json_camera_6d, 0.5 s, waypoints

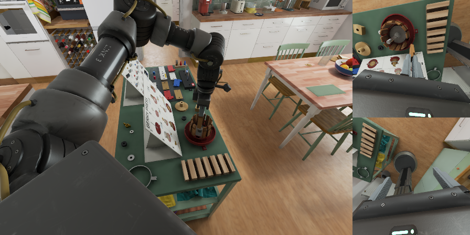R 338 168 174, 0 69 73, 78 45 -43, 110. L 113 -22 682, 0 69 72, -19 71 -68, 5. Base. Head 38 46. Camera 736, 0 -69 -72
{"right": {"position": [0.338, 0.168, 0.174], "rotation": [0.622, -0.568, 0.538, 0.783, 0.452, -0.428], "gripper": 0.110}, "left": {"position": [0.113, -0.022, 0.682], "rotation": [0.981, 0.141, -0.134, -0.194, 0.710, -0.677], "gripper": 0.005}, "base": [0.000, 0.000, 0.000], "head": [0.670, 0.811]}

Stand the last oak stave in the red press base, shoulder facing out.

{"right": {"position": [0.338, 0.168, 0.174], "rotation": [0.622, -0.568, 0.539, 0.783, 0.452, -0.428], "gripper": 0.110}, "left": {"position": [0.120, 0.018, 0.753], "rotation": [0.943, 0.237, -0.235, -0.333, 0.684, -0.649], "gripper": 0.000}, "base": [0.000, 0.000, 0.000], "head": [0.662, 0.811]}
